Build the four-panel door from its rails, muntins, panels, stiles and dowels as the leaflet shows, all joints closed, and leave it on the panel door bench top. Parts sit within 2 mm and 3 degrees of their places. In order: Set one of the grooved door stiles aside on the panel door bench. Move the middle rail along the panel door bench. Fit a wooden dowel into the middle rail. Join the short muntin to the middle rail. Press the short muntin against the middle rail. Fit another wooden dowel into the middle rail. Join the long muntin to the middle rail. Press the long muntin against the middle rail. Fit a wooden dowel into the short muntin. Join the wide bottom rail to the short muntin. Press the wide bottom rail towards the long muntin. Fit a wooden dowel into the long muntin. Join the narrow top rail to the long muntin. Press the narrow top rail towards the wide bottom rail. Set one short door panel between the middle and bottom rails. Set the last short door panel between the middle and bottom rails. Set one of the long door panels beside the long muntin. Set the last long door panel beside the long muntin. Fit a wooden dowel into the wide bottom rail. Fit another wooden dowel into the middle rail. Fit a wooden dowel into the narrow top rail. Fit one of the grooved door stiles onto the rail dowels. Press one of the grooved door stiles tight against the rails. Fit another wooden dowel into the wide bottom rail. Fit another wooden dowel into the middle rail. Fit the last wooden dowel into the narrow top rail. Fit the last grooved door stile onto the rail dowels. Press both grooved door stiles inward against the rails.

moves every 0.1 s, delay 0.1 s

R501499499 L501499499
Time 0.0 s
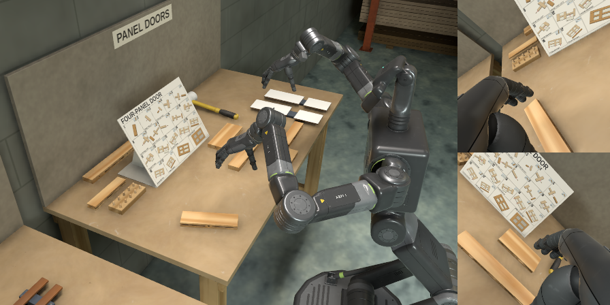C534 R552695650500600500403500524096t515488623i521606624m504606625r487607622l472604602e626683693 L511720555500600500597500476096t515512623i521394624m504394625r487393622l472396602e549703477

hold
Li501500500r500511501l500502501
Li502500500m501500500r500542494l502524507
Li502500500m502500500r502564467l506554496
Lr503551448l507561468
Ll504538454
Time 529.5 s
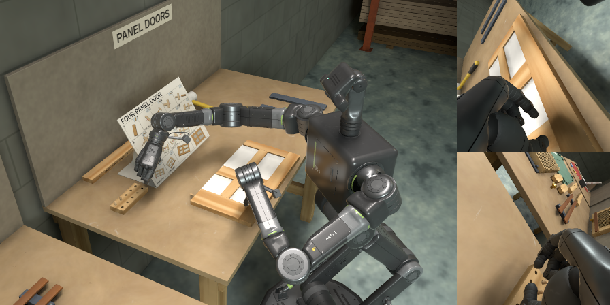C534 R429751569469595492488488401011t517528606i518566607m506544574r490541566l479539559e506722641 L522757553476596512456500410014t515474624i515432625m506457574r490460566l478461560e551743465

R478501494503495518500
R478501494503495518500
R478503494504494519500
R477505495504494519500
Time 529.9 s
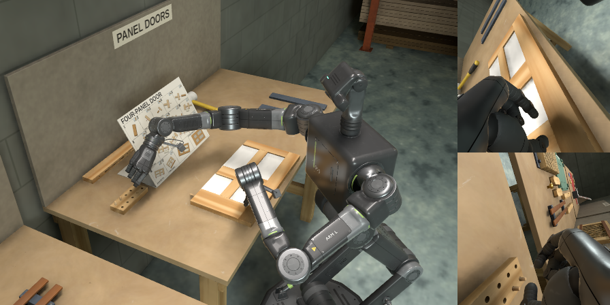C534 R419751567447585492499490401011t517528606i518566607m506544574r490541566l479539559e505723637 L522757553476596512456500410014t515474624i515432625m506457574r490460566l478461560e551743465

R477505495503495519500
R477506495503495519500
R479508495504495518500
R482511495503495515500
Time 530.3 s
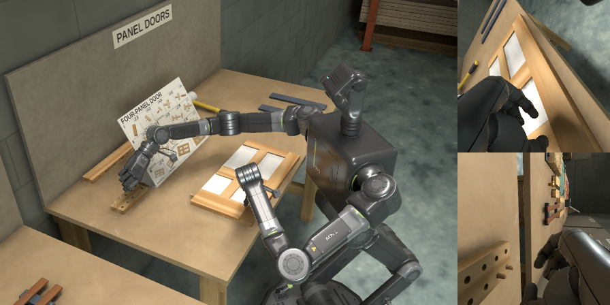C534 R408754565427568491509496400011t517528606i518566607m506544574r490541566l479539559e504727633 L522757553476596512456500410014t515474624i515432625m506457574r490460566l478461560e551743465

R487514496502496511500
R493514498501498507500
R498512499
R501506499
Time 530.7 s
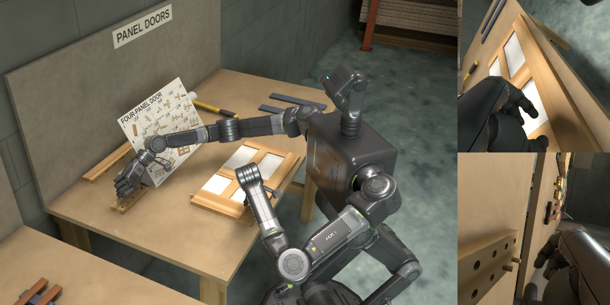C534 R402759563419558489514500401011t517528606i518566607m506544574r490541566l479539559e504732628 L522757553476596512456500410014t515474624i515432625m506457574r490460566l478461560e551743465

R501501499500500501500
hold
hold
hold
R502501499
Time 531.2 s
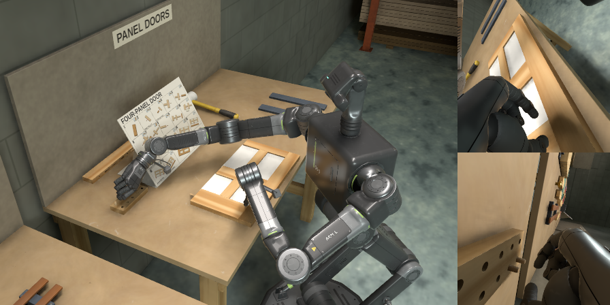C534 R402760563419557489514500401011t517528606i518566607m506544574r490541566l479539559e504733628 L522757553476596512456500410014t515474624i515432625m506457574r490460566l478461560e551743465

R502504499
R503507499
R502508499
R502509499
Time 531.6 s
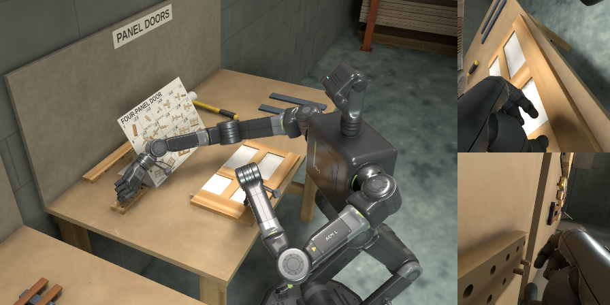C534 R403763563419557489514500401011t517528606i518566607m506544574r490541566l479539559e505734628 L522757553476596512456500410014t515474624i515432625m506457574r490460566l478461560e551743465

R502509499
R502507500e500500501
R502505500e499499500
Re499500499
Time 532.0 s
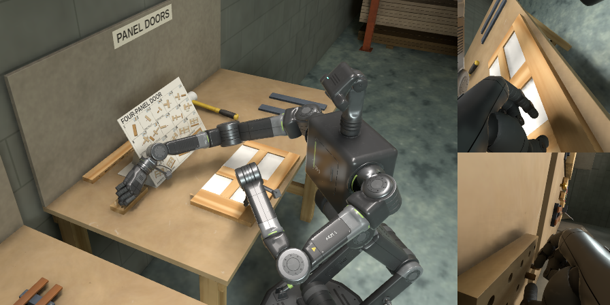C534 R403767563419557489514500401011t517528606i518566607m506544574r490541566l479539559e505735628 L522757553476596512456500410014t515474624i515432625m506457574r490460566l478461560e551743465

hold
hold
Rt500503500i500498500
Rt500505500i500495500
hold
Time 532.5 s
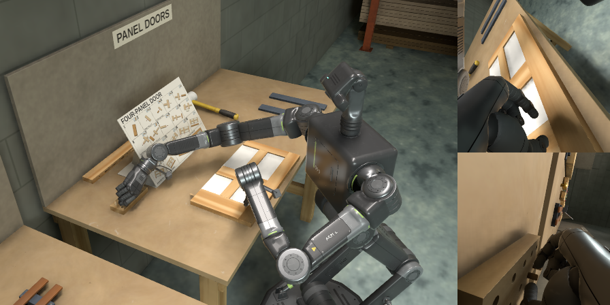C534 R403767563419557489514500401008t517531606i518564608m506544574r490541566l479539559e505735628 L522757553476596512456500410014t515474624i515432625m506457574r490460566l478461560e551743465

Ri500495500
Ri500495500
Rt500501500i500495500
Rt500502500i500495500
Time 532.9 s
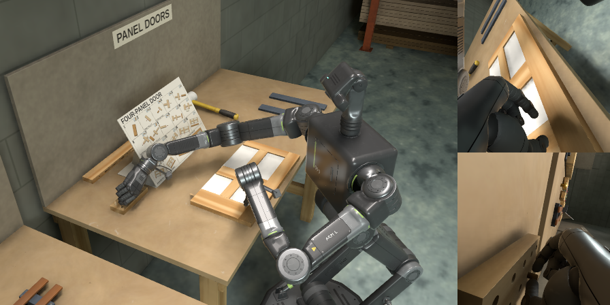C534 R403767563419557489514500401002t517534606i518558608m506544574r490541566l479539559e505735628 L522757553476596512456500410014t515474624i515432625m506457574r490460566l478461560e551743465

Rt500503500i500495500
Rt500503500i500495500
Rt500499499i500499499
Rt501501498i501498498m500500499r500500499l500500499
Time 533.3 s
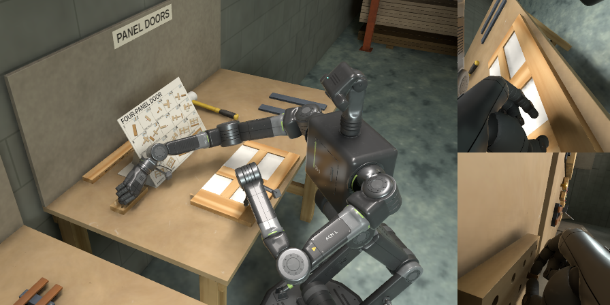C534 R403767563419557489514500401000t517535607i519555609m506543574r490541566l479539559e505735628 L522757553476596512456500410014t515474624i515432625m506457574r490460566l478461560e551743465

Rt501503497i501497497m500500497r500500497l501500497
R501498500t501503498
R501496500t500503499i500497499m500500497r500500497
R501492499m500500497r500500497l500500498
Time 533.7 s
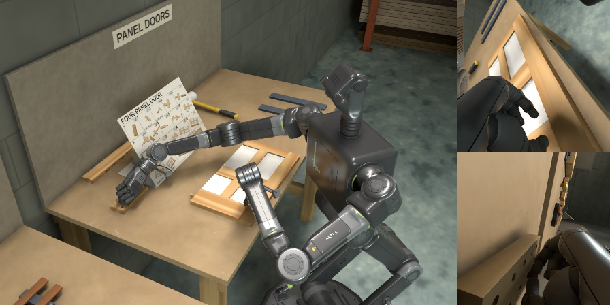C534 R403767563419557489514500401000t518535605i519554607m506544571r490540563l479539557e505735628 L522757553476596512456500410014t515474624i515432625m506457574r490460566l478461560e551743465

R501488499i500497499m500500497l500500498
R502485499t500504499i501496498m500500497r500500497l500500498
R502481500m500500497r500500497l500501498
R501477499
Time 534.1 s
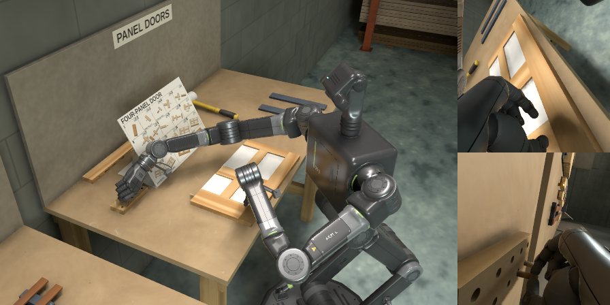C534 R403763563419557489514500401000t517536606i519554608m506544568r490540560l479539554e505734628 L522757553476596512456500410014t515474624i515432625m506457574r490460566l478461560e551743465

R501478499m500501498r500501498l500501498
R501482499
R501488500
R501494500m500500499r499501499l500501500
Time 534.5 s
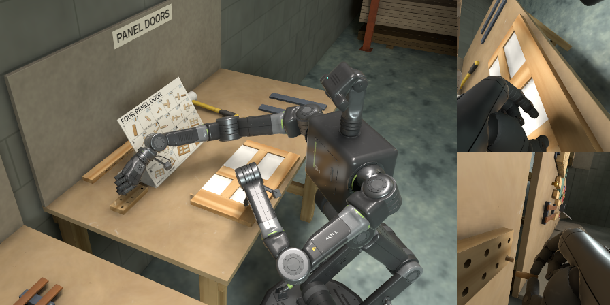C534 R403755563419557489514500401000t517536606i519554608m506545565r490541558l478541552e504730629 L522757553476596512456500410014t515474624i515432625m506457574r490460566l478461560e551743465

hold
hold
R509498504499501496500
R516498509499503491500
R524498514498504487500
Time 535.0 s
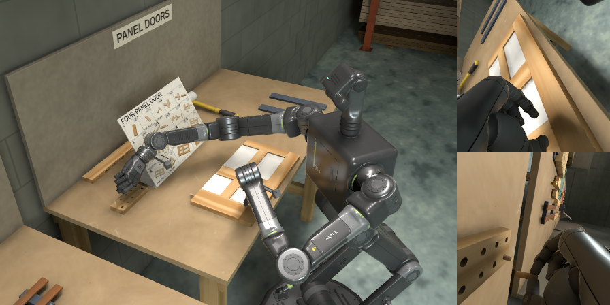C534 R404755564421560489512499401000t517536606i519554608m506545564r489542557l478541552e505729632 L522757553476596512456500410014t515474624i515432625m506457574r490460566l478461560e551743465

R529497517497505484500
R532497520496506483500e510491528
R533496520496506482500
R533496520496506481500
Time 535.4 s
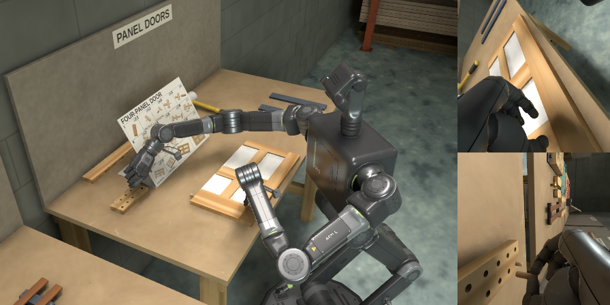C534 R416755572435575492504493400000t517536606i519554608m506545564r489542557l478541552e509726644 L522757553476596512456500410014t515474624i515432625m506457574r490460566l478461560e551743465

R533496520496506481500
R532497521496506481500
R532497521496506482500
R532497521496506481500
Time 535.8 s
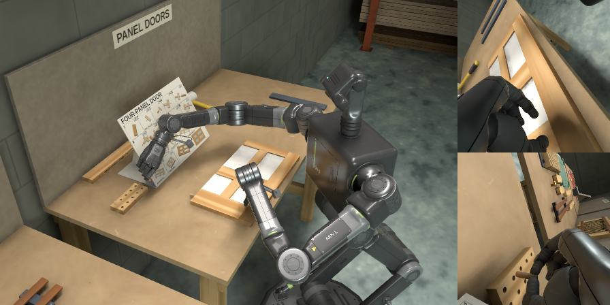C534 R430755581456590492493488401000t517536606i519554608m506545564r489542557l478541552e514724653 L522757553476596512456500410014t515474624i515432625m506457574r490460566l478461560e551743465

R533497521496506481500
R532497520496506481500
R533498521496506481500e515492519
R532498521496506482500e516491519
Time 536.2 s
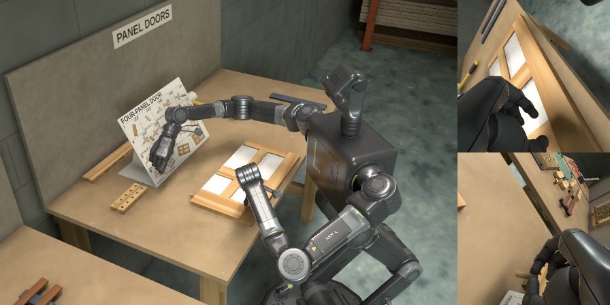C534 R442754589477597490482486403000t517536606i519554608m506545564r489542557l478541552e518722659 L522757553476596512456500410014t515474624i515432625m506457574r490460566l478461560e551743465

R532498521496506482500
R532499521496506481500
R532499521496506481500
R533501522496506481500
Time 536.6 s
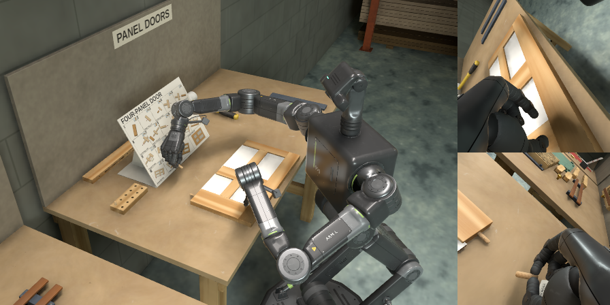C534 R455754598501599486470487405000t517536606i519554608m506545564r489542557l478541552e525719667 L522757553476596512456500410014t515474624i515432625m506457574r490460566l478461560e551743465

R533503521496506482500
R532506521496506482500
R532508521496506481500
R532512522496506481500
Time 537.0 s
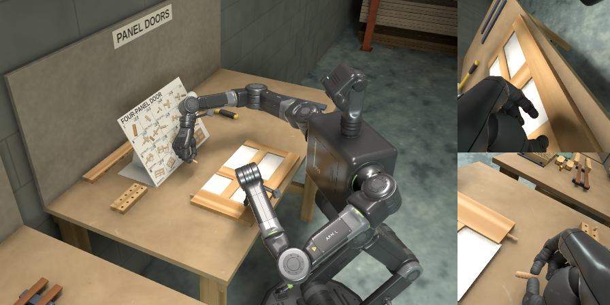C534 R471756608528594479458492410000t517536606i519554608m506545564r489542557l478541552e535716675 L522757553476596512456500410014t515474624i515432625m506457574r490460566l478461560e551743465

R532514521497505482500
R528517516497504485500
R523520511498503489500
R516523505499502494500
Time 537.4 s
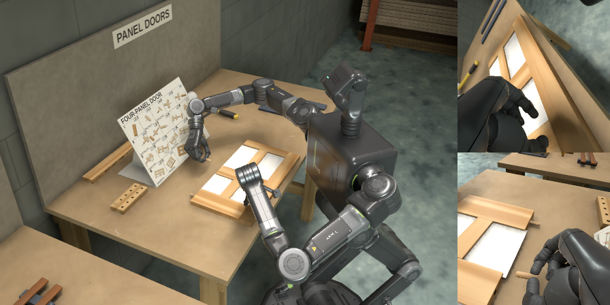C534 R482761615546585473451498413000t517536606i519554608m506545564r489542557l478541552e541714679 L522757553476596512456500410014t515474624i515432625m506457574r490460566l478461560e551743465

R511524500500501497500
R507521497
R505516497
R503509498t502503499i500497499
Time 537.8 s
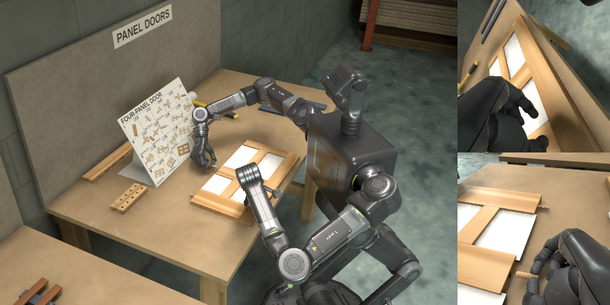C534 R487772616550581471449501414000t517536606i519554608m506545564r489542557l478541552e542714679 L522757553476596512456500410014t515474624i515432625m506457574r490460566l478461560e551743465

hold
hold
hold
hold
